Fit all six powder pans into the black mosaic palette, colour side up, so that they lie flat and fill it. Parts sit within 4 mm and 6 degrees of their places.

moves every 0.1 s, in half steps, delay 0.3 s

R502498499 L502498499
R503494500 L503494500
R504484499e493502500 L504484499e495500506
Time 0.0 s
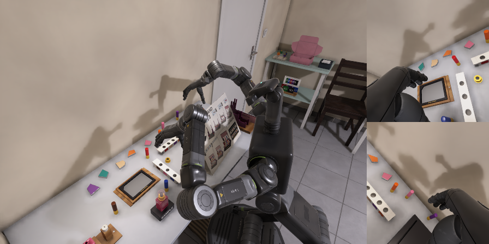C536 R518651522500600500407500536096t515488623i521606624m504606625r487607622l472604602e593633566 L492656429500600500593500464096t515512623i521394624m504394625r487393622l472396602e515639348

R506470498501500502500e489496498 L506470498501500502500e494494509
R506458498e490484497 L506460498e497482507
R504452499e494474495 L504452499e500470507
R503444498e493468490 L503444500e500462510
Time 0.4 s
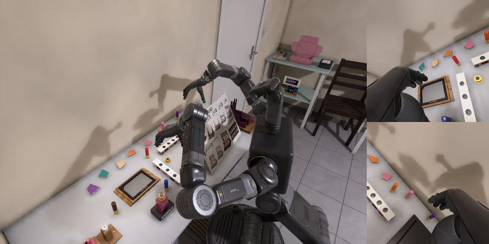C536 R519648522500600500407500536096t515488623i521606624m504606625r487607622l472604602e591632565 L492653429500600500593500464096t515512623i521394624m504394625r487393622l472396602e514639349

R502442499e492466489 L502442499e499464513
R500452500e497470492 L500452500e500468510
R500460500e499472496 L500460500e502470506
R502458499e498468494 L502456499e503466505
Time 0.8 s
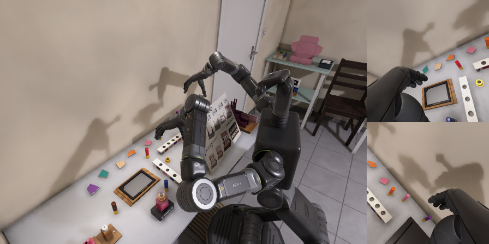C536 R519636522500600500407500536096t515488623i521606624m504606625r487607622l472604602e590626563 L493642429500600501593500464096t515512623i521394624m504394625r487393622l472396602e515632351

R503456500e501466494 L504456499e503462505
R503456500e501466494 L503456500e503464505
R503462500e499472496 L501462502e502470503
R502464499e498472497 L500464500e502470503
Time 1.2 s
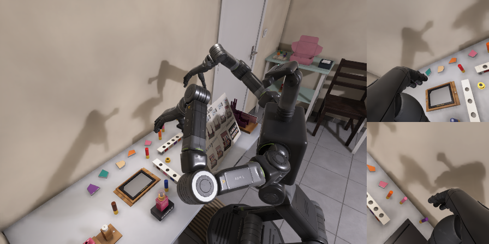C536 R519628522500600500407500536096t515488623i521606624m504606625r487607622l472604602e590619562 L493633429500600500593500464096t515512623i521394624m504394625r487393622l472396602e515624352

R500458500e496468495 L502458499e501466504
R500456500e496464495 L502456499e501464504
R502454499e496464495 L502454499e502462506
R503456500e496466495 L503454500e500464507
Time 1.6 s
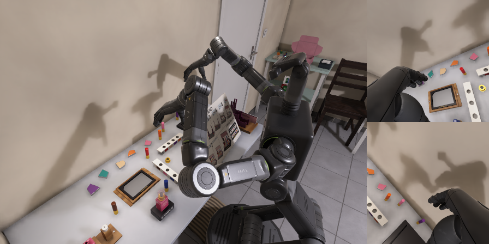C536 R519619522500600500407500536096t515488623i521606624m504606625r487607622l472604602e589612561 L492625429500600500593500464096t515512623i521394624m504394625r487393622l472396602e516618353

R503460500e495470496 L503458500e499468508
R502458499e494470495 L501460502e497468507
R500458500e491470494 L500458500e497470507
R502460499e492474496 L502460499e496472508
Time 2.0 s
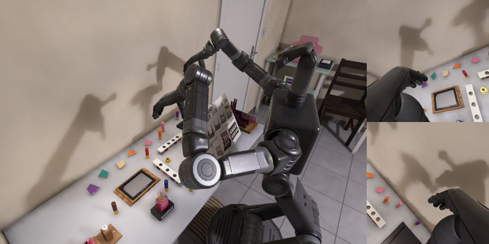C536 R519611522500600500407500536096t515488623i521606624m504606625r487607622l472604602e588605560 L492616429500600500593500464096t515512623i521394624m504394625r487393622l472396602e516610354

R503470500499500498500e492480499 L502468499e496476505
R503480500e490492497 L503480500e495490506
Re490504497 L503492500499500498500e494504509
hold
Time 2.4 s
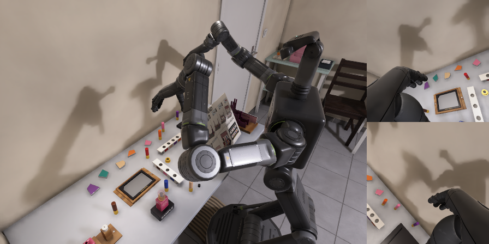C536 R518603522500600500407500536096t515488623i521606624m504606625r487607622l472604602e587600559 L492608429500600500593500464096t515512623i521394624m504394625r487393622l472396602e515604355

hold
hold
R503494498
hold
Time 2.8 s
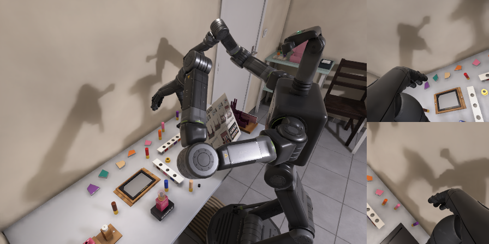C536 R518603522500600499407501536096t515488623i521606624m504606625r487607622l472604602e586600559 L492608429501600500593499464096t515512623i521394624m504394625r487393622l472396602e514605356

Ri499500500m500491500r500498500 L502496499
Ri497500500m500470494r500475500l501490505
Ri495500500m501447474r501445484l504460505
Ri495500500m502449453r502440459l507438484
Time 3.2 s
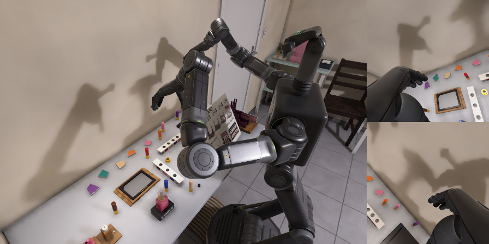C536 R518602522500600499407501536096t515488623i521606624m504605625r487606622l472604602e585600559 L492607429501600500593499464096t515512623i521394624m504394625r487393622l472396602e514605356

Rm502469457r503461446l506447457
Rr502487461l503475456
Rm501499492l500497472
Rr500500496l500500493
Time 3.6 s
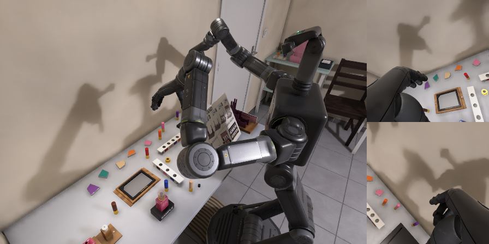C536 R518602522500600499407501536072t515488623i516605624m506545583r489541584l478542589e585600559 L492607429501600500593499464096t515512623i521394624m504394625r487393622l472396602e514605356

Rm500500499l501500498
Rr500500499l501500498
Rl500501497
Rl500500499
Rl500500499
hold
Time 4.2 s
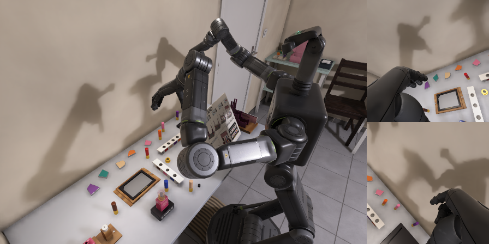C536 R518602522500600499407501536072t515488623i515605624m506544574r490540566l479539560e585600559 L492607429501600500593499464096t515512623i521394624m504394625r487393622l472396602e514605356

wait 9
R507506510503500500500t500501500i500496501e516496508 L498498511e498492504
R514514522504502499500t500506502i500488502e532490517 L494498526e499476508
R522528538508504494500t500511501i500483497e544486523 L487496547e498464521
R529542548515506489500t500514501i500486495e549482524 L481496566e496456535
R532558555524510485500t500512498i500489488e552478521 L472496584e489458557
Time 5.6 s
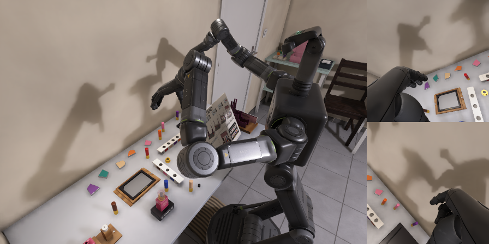C536 R519604524501600501407500537068t515489623i515600625m506544574r490540566l479539560e589599561 L491608431501600500593499464096t515512623i521394624m504394625r487393622l472396602e514602357

R535570559527512483500t500509493i501489485e544486517 L467494598501500502500e484470580
R534582557529514482500t500510487i500496493e531508515 L462496601e484484590
R535588556528514485500t500510484i500497494e522524514 L465498599e489486591
R534592554525516490500t499505491i500499498e526532516 L471498583
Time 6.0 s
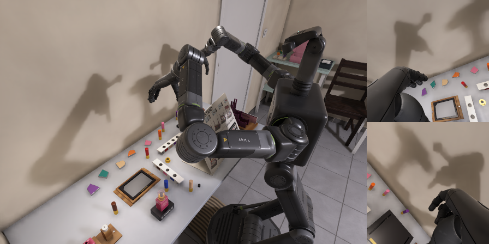C536 R526615536511598516410503543042t515506623i515581614m506544574r490540566l479539560e599596565 L485607448501600500593499464096t515512623i521394624m504394625r487393622l472396602e512594369

R537596555518516494500t500504494 L478496565
R537598555507516503500t500505500i500496499m500500499r500500499 L485496545
R536598553498516511500t501502498i500500499m500500499r499500500 L489496533
R533594553487516517500m499500500 L494496522
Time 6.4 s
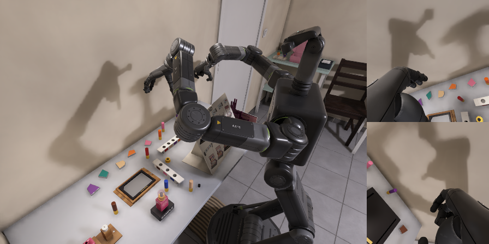C536 R533635548522593530415502553031t515515609i516577608m506544574r490540566l479539560e605602569 L478607466501600500593499464096t515512623i521394624m504394625r487393622l472396602e511591386

R531592554481516521500m500500501r500500501 L495498513501500502500
R529592558475514523500 L498498504
R526592557473512524500
R523592560474512521500
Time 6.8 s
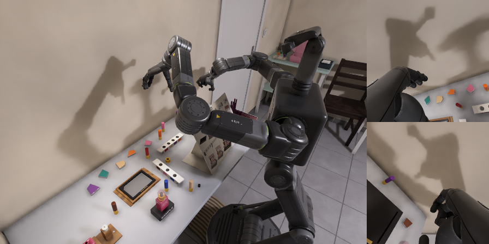C536 R540656560515597521422498563029t516517607i516577607m506544574r490540566l479539559e621613573 L476606472500600500593500464096t515512623i521394624m504394625r487393622l472396602e511591392

R520594562478510518500
R513596567488506511500
R507594571
R500590576
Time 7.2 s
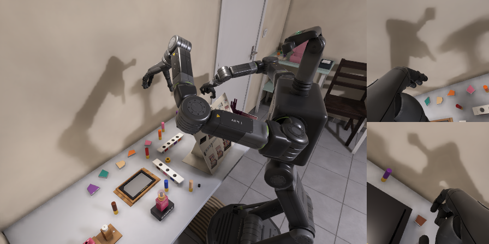C536 R544676572501600502428500569029t516517607i516577607m506544575r490540566l479539559e638618573 L476606472500600500593500464096t515512623i521394624m504394625r487393622l472396602e511591392

R493584576
R488570565
R486556552
R489542533e470514499
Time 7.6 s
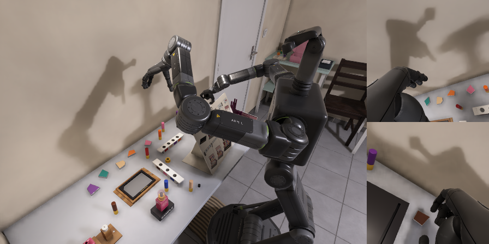C536 R544696588500600500429500570029t516517607i516577607m506544575r490540566l479539559e637622572 L476607473500600500593500464096t515512623i521394624m504394625r487393622l472396602e511591392

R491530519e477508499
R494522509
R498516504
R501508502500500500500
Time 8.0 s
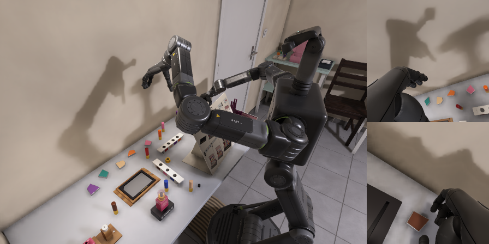C536 R542707597500600500429500570029t516517607i516577607m506544575r490540566l479539559e631625572 L476606473500600500593500464096t515512623i521394624m504394625r487393622l472396602e511591392

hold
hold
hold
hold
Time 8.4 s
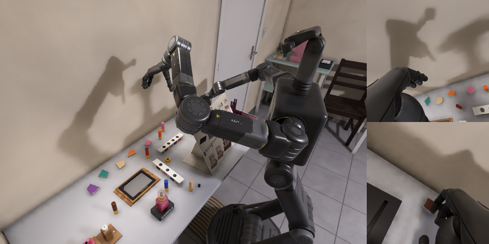C536 R542709598500600500429500570029t516517607i516577607m506544575r490540566l479539559e630626572 L476607472500600500593500464096t515512623i521394624m504394625r487393622l472396602e511591392

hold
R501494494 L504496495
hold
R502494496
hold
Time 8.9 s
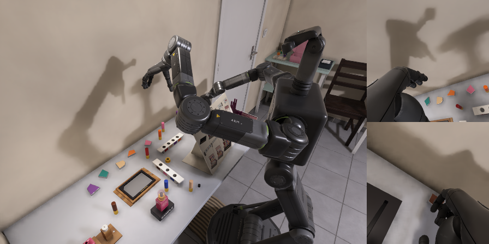C536 R542709598500600500429500570029t516517607i516577607m506544575r490540566l479539559e630626572 L476606472500600500593500464096t515512623i521394624m504394625r487393622l472396602e511591392

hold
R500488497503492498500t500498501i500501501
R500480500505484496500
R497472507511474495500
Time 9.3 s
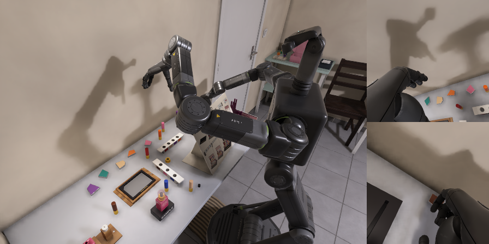C536 R542709597500600500429500570029t516517607i516577607m506544575r490540566l479539559e630626572 L476606472500600500593500464096t515512623i521394624m504394625r487393622l472396602e511591392

R495472513514462492500
R492482523520452490500
R487492529523444491500
R485500531527440493500
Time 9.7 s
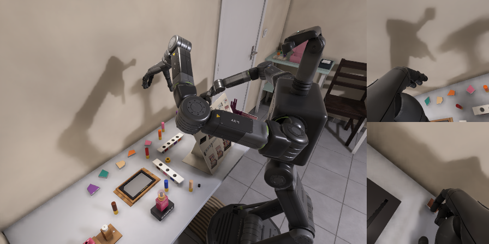C536 R541705599503600507417499556031t516515608i516578608m506544575r490540566l479539559e631624573 L476606472500600500593500464096t515512623i521394624m504394625r487393622l472396602e511591392

R487502529528440495500
R489500525526442496500
R489496523525448497500
R490494520523452501500
